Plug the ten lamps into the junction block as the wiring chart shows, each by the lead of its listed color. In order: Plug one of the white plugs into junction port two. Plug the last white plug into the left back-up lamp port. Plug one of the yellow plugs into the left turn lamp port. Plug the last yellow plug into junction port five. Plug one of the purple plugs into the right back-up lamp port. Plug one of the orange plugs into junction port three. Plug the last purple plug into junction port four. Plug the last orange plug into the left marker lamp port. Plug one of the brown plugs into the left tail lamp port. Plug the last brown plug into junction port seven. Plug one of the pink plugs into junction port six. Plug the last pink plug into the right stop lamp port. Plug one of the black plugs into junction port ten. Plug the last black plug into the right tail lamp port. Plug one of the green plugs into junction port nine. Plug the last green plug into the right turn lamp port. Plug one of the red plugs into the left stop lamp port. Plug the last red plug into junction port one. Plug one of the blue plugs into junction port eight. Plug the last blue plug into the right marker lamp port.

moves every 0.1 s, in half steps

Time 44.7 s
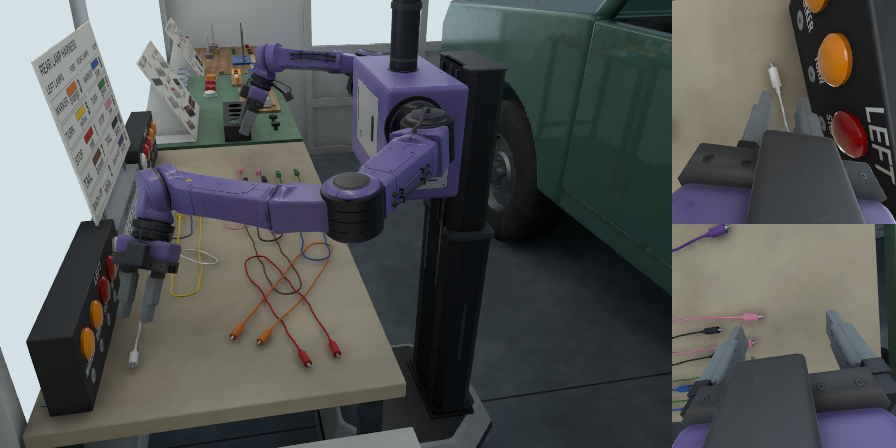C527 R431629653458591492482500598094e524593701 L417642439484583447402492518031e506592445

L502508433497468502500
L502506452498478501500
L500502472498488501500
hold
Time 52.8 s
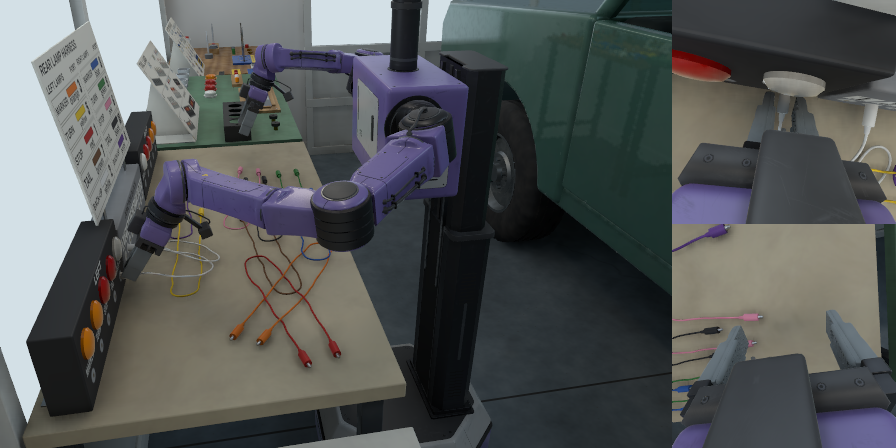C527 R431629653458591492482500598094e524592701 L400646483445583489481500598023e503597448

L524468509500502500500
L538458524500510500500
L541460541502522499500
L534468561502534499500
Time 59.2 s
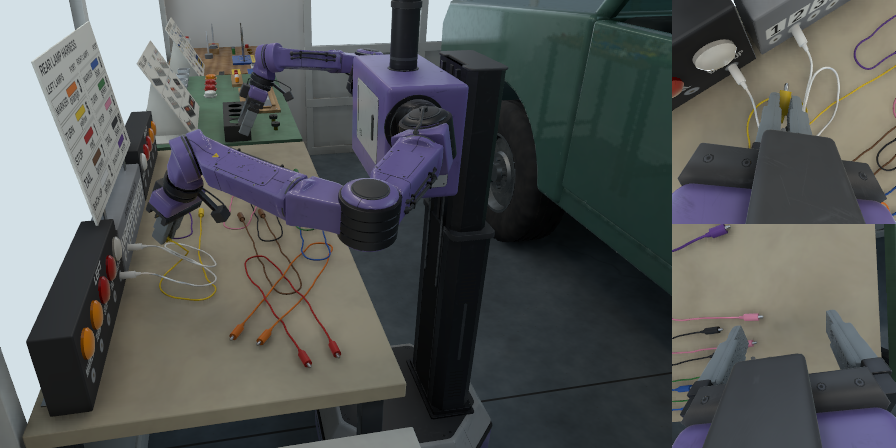C527 R431629653458591492482500598094e524592701 L415633492456586524547500588012e514593441

L520502359500452500500
L520506359500452500500
L517510359499452498500
L516516360500454500500
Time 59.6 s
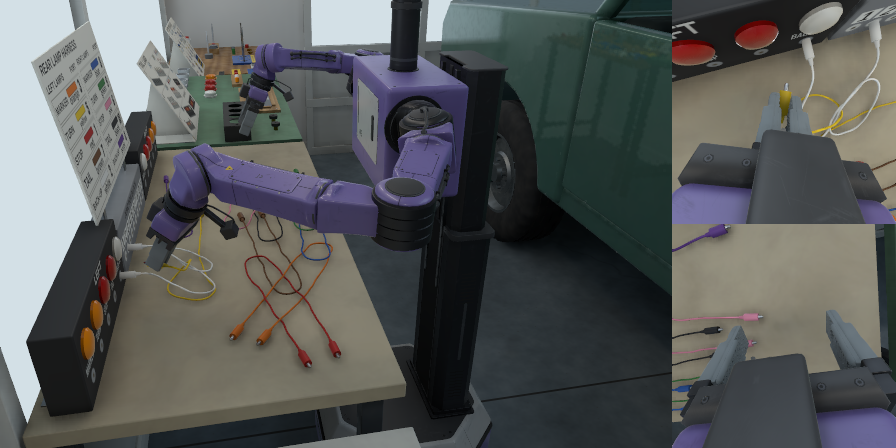C527 R431629653458591492482500598094e524593701 L419634468451586511521500598012e525591437

L514522361500454500500
L510532361498454501500e527504495
L501538366497454499500e515508498
L487548386497462499500e492514502
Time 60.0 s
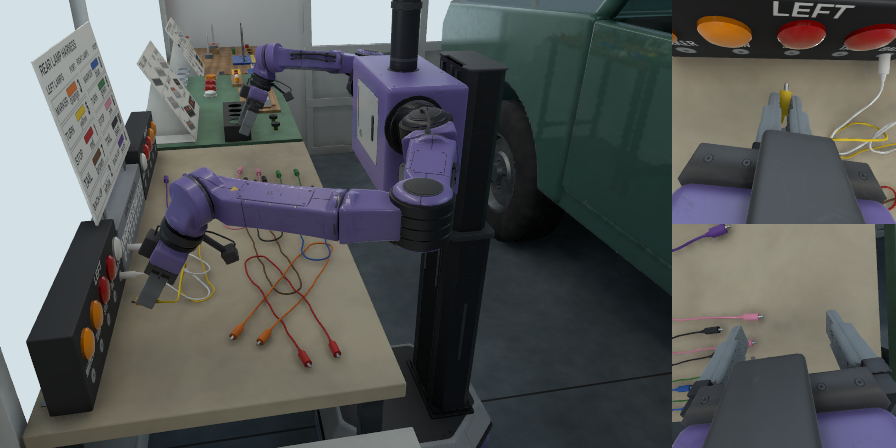C527 R431629653458591492482500598094e524593701 L420638445450587497494500600012e531591435

L473550413500472500500
L467544445500484500500
L466534471
L477518488
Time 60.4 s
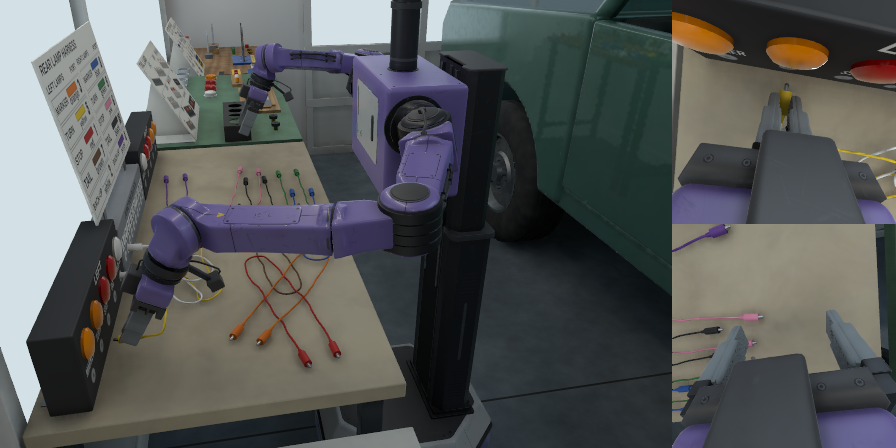C527 R431629653458591492482500598094e524593701 L416646433451587491481500598012e526593437

hold
hold
hold
hold
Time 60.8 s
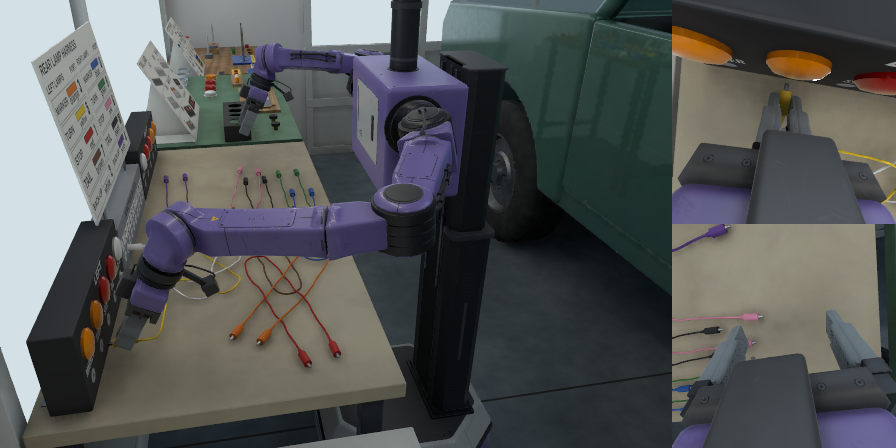C527 R431629653458591492482500598094e524593701 L414647433451587491481500598012e525593437

hold
hold
L493500500
L487500498
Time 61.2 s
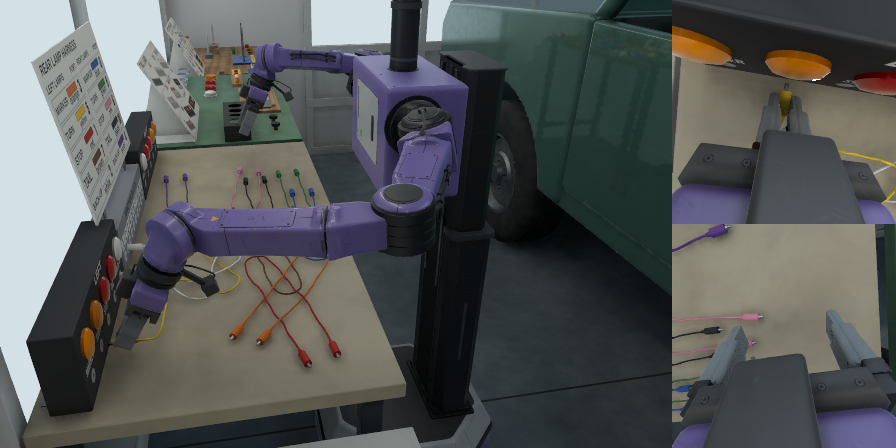C527 R431629653458591492482500598094e524592701 L414647433451587491481500598012e525593437

L479502496
L474500495
L469500495
L469500495
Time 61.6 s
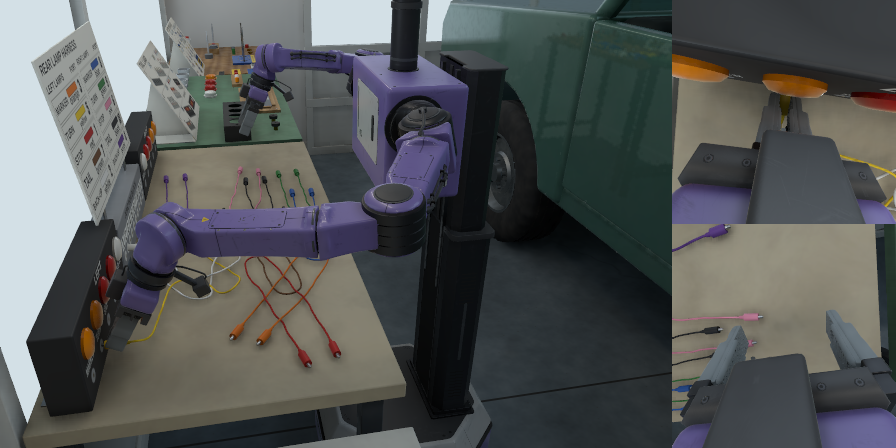C527 R431629653458591492482500598094e524592701 L411647432452587491481500598012e521594438

L474500495499498503500
hold
hold
L482500497
R496502500
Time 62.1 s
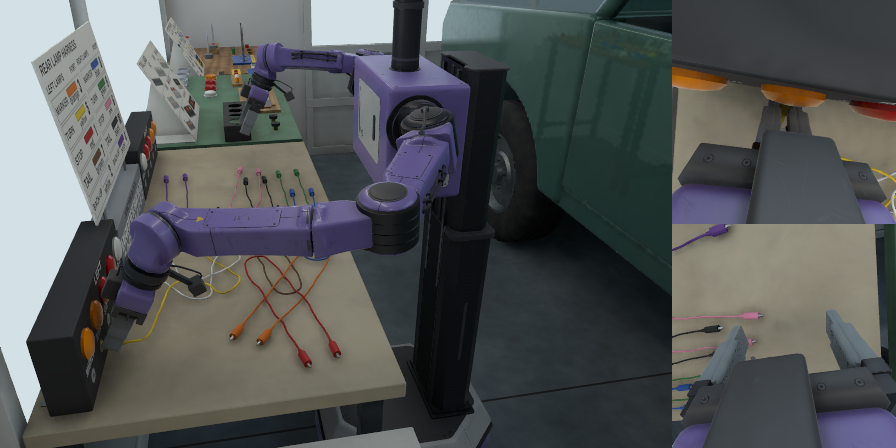C527 R431628653458590492482500598094e524593701 L410647432452587491481500598012e519594439

hold
L487500498
L498500501
L503500501
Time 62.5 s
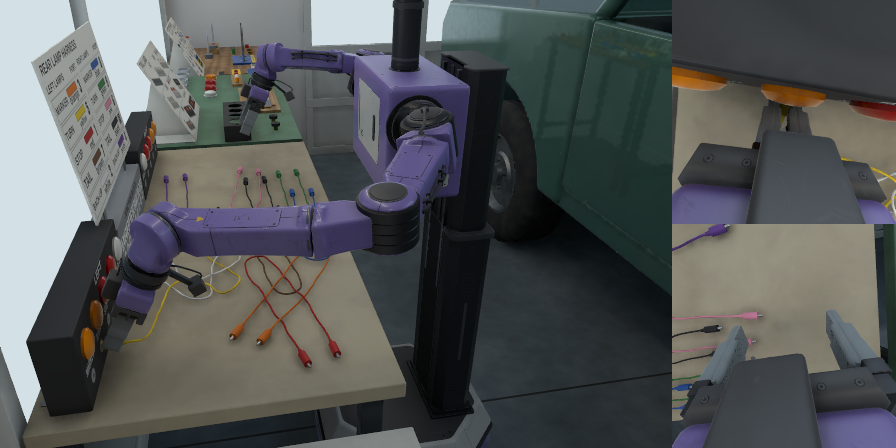C527 R431628653458591492482500598094e525593701 L410647432452587490481500598012e519594439

R496502498 L503500501
L503500501501500502511
hold
L501500502
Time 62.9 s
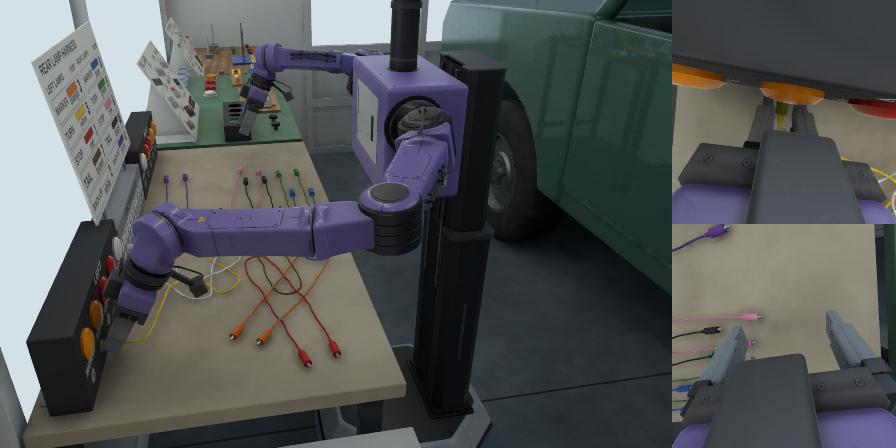C527 R431629653458591492482500598094e525593701 L410647432451587491481500598023e520594438

R499500498 L502500499
hold
hold
hold
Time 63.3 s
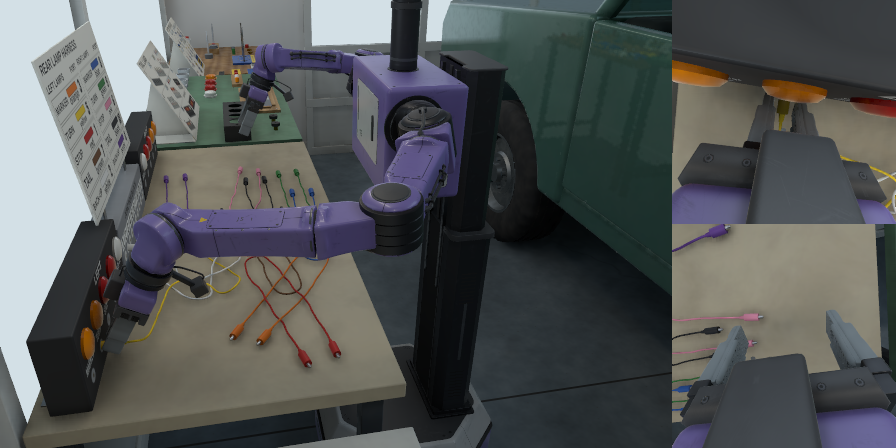C527 R431629653458591492482500598094e524592701 L410647432451587491481500598023e521594438

R501500502
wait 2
L510482505
L523466514498502501500
L534452540498512501500
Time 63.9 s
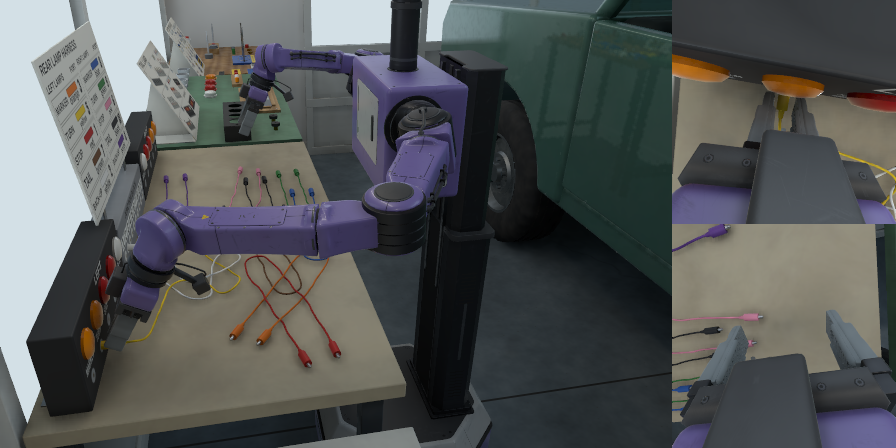C527 R431629653458591492482500598094e524593701 L411645433451587490481500598023e522593438

L539452568500524500500e536494490
L533464601500536500500e528496492
L522476622502544499507e512502497
L510484636500548500500
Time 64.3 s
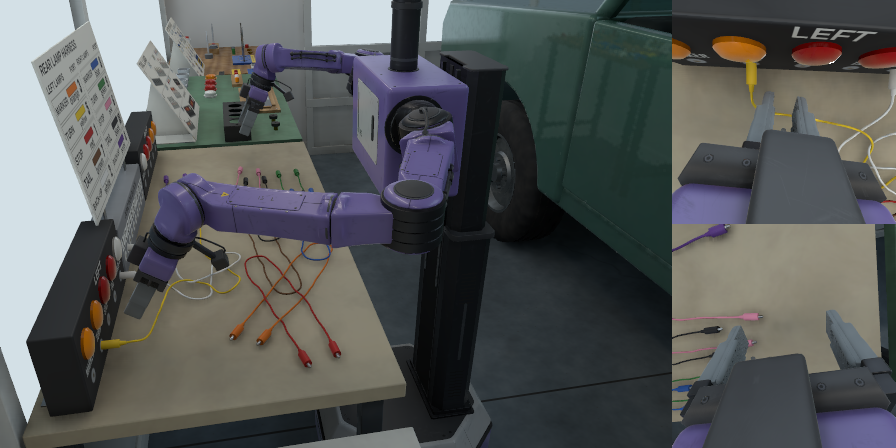C527 R431629653458591492482500598094e524593701 L417638447449586498498500600030e528592436

L504488642502550499500
L502494643500550500500
L502496643502550499500
L500500643500550500500
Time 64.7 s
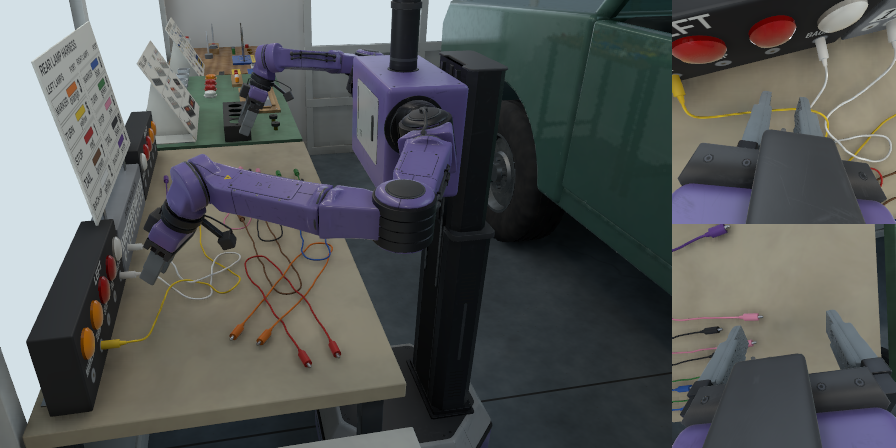C527 R431629653458591492482500598094e524593701 L417637471451586513526501597030e524592437

L500502643502550499500e446512519
L497504642500550500500e442518523
L499504641500550500500e439522527
L499506641500550500500
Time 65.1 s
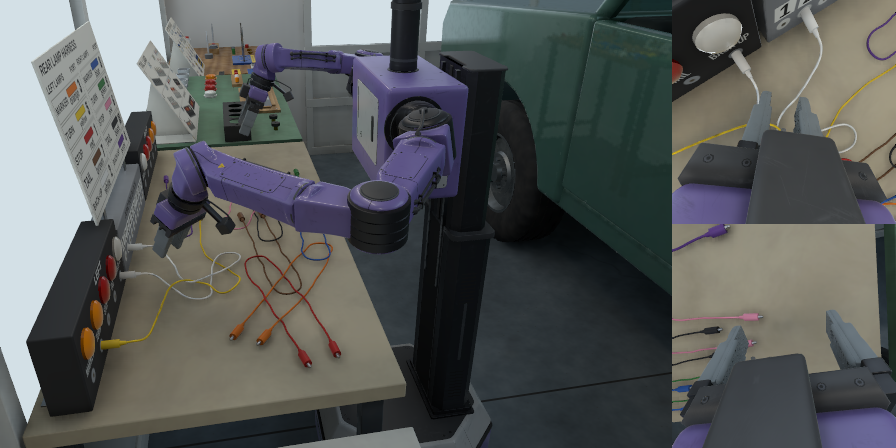C527 R431629653458591492482500598094e524593701 L417637495457587526553501585030e514594441

L500508640502550499500
L498508639502550499500
L499510638500550500500e426518552
L499512638500550500500e424522560
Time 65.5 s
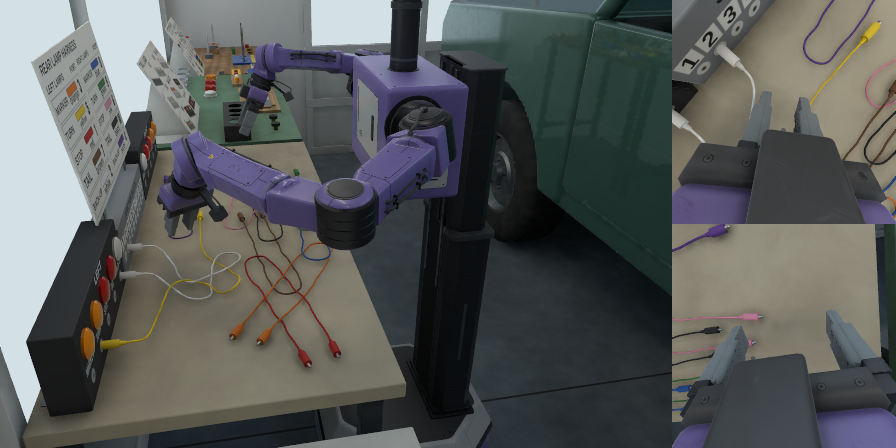C527 R431629653458591492482500598094e524593701 L417639518467587537575500566030e502596448

L499514638501550502500e427524565
L498514637501548502500e428520571
L500514635500548500500e429518580
L502514627500546500500e436514580
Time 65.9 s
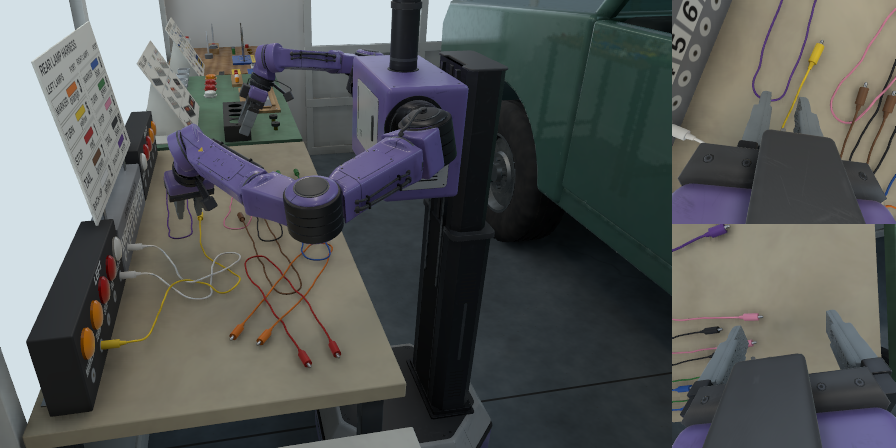C527 R431629653458591492482500598094e524593701 L416641541479587545591500542030e490600460

L502514616500542500500e444514581
L501512591501534502500
L501508567501524502500
L499504538
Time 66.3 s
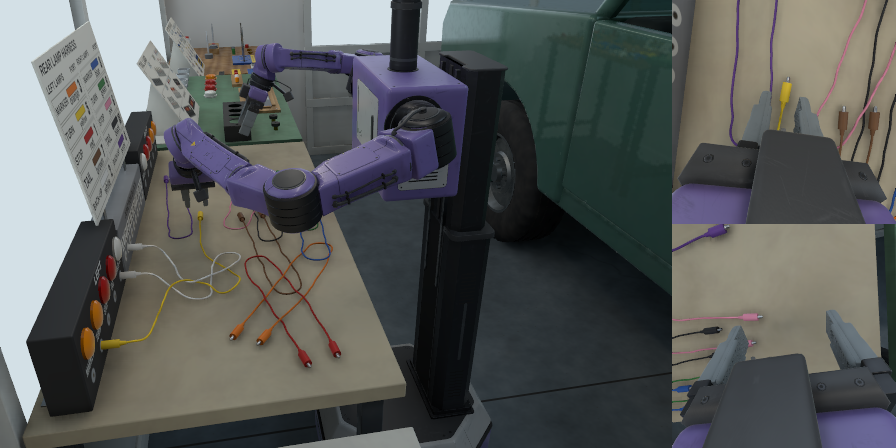C527 R431629653458591492482500598094e524593701 L417643558489587549598500521030e481602472

L500500516500506500500
L500500504
hold
hold
hold
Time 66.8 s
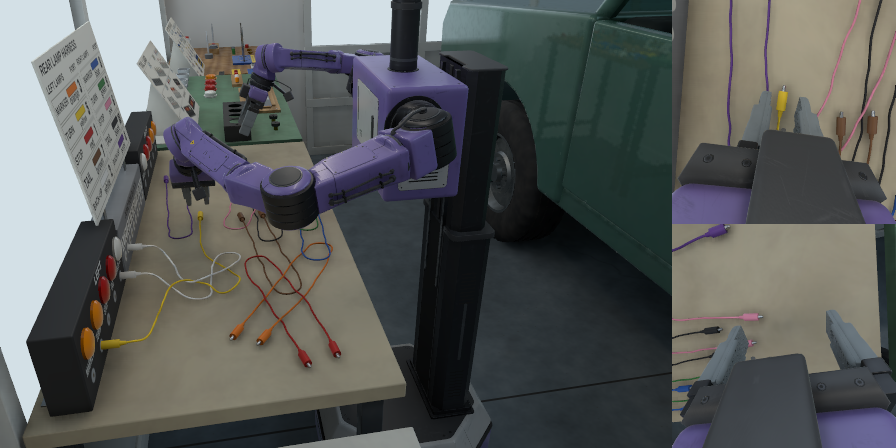C527 R431629653458591492482500598094e524593701 L417644560491587549598500518030e480602474

R491502494500506500460 L500516500
R482506485501516502460 L500534500500498500500
R468512475499526503460 L500548500e505526504
R459514466499534503478 L499552498
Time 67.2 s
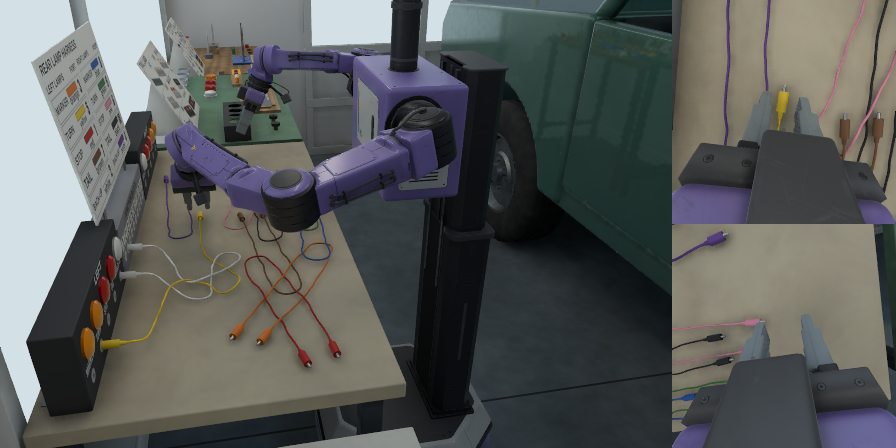C527 R428630651458590495489500599036e520591701 L417648561490587549598500519030e481603474

R451516462499542503500 L499542498
R447518459500546504500 L500530500
R445520456500548504500 L500516500
R445520456500548504500 L500508500500500500470
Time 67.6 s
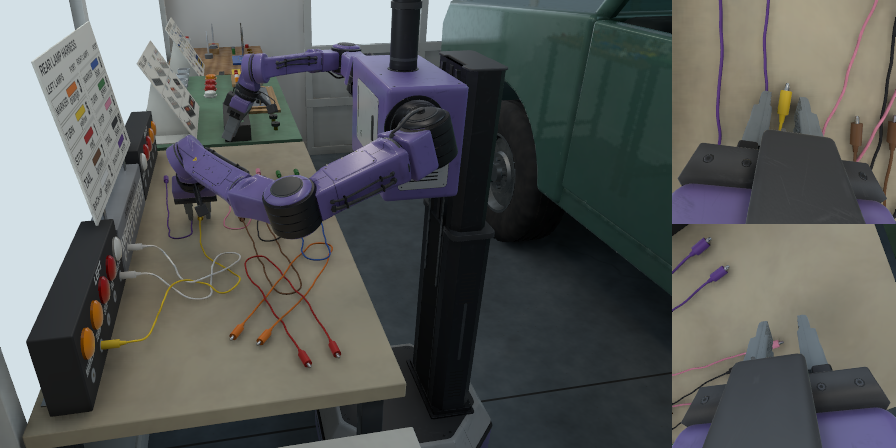C527 R420633645456590506514500599032e505587699 L416654560490587549598500519030e481606474

R445520456500548504500
R444520457502548503500
R444520454502548503500
R444518454502550503500 L500502500
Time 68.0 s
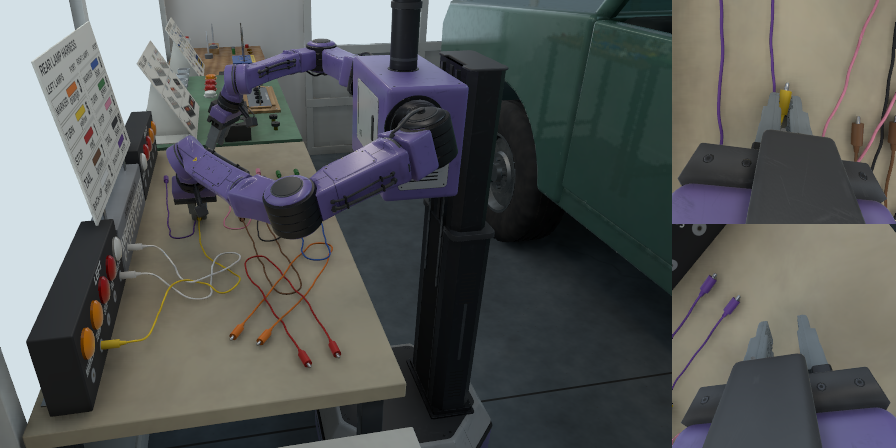C527 R410636637458589519541500591032e486584692 L416654560490587549598501519013e481606474

R447520455500550504500 L500490500
R448520457500548504500 L499478498500498500500
R448520457502548503500e417492424 L498470497500488500500
R450520456502548503500e419498416 L496468493500476500500
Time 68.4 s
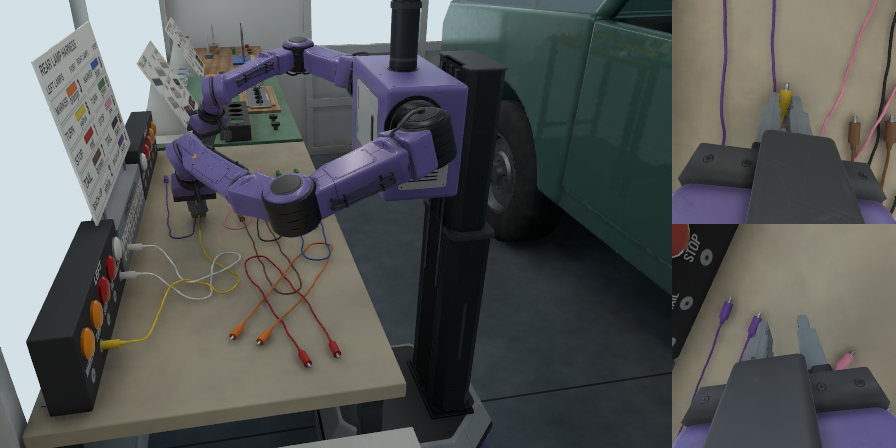C527 R401640630464588531565500576032e470581680 L416651560489587549598500521013e481605474

R453518456502546503500 L492468491502464499500e506486482
R457516460502540503500 L488468488502458499500
R467512469502532503500 L487468487500454500500
R477508477501524502500 L488470484500452500500
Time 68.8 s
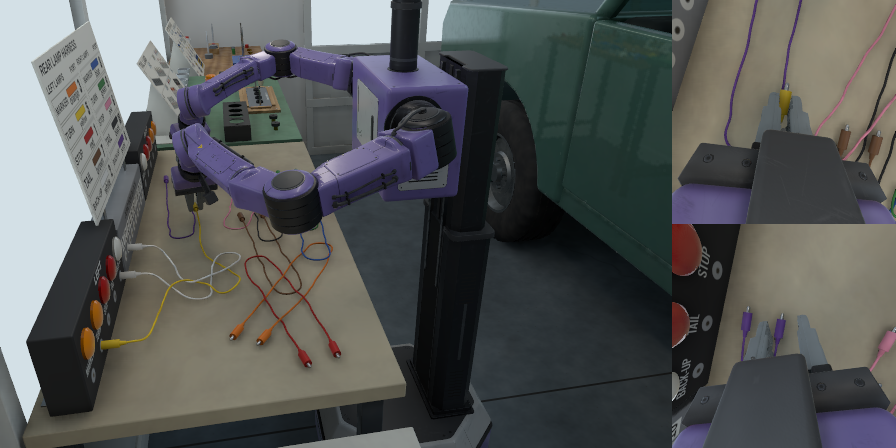C527 R394643623472587541582500557032e459581667 L414646558479586545590500543013e482601471

R487504487501514502500 L487472482500452500500e502474487
L486474476500452500500e505478485
L483476475500452500500e504480488
L483478473500452500500e500474493
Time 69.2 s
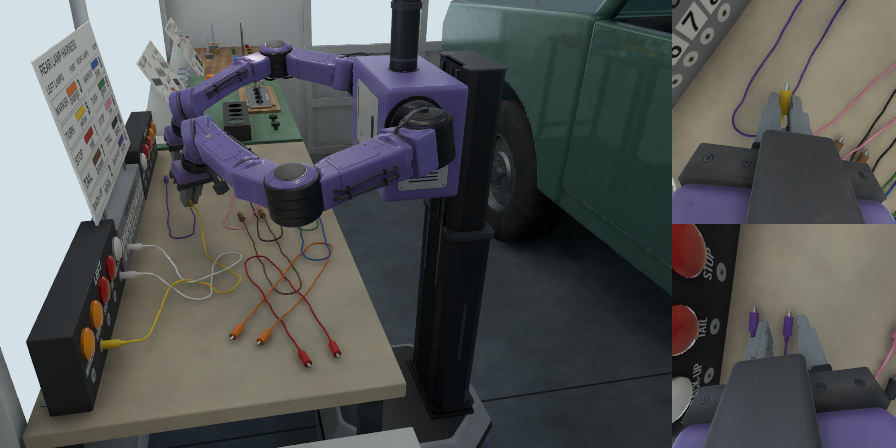C527 R392643621474587543585500552032e457580663 L412641555467586538575500566013e482597468

L483480473498452501500e500478496
L482482471498452501500
L481486469500452500500
L480488467500452500500
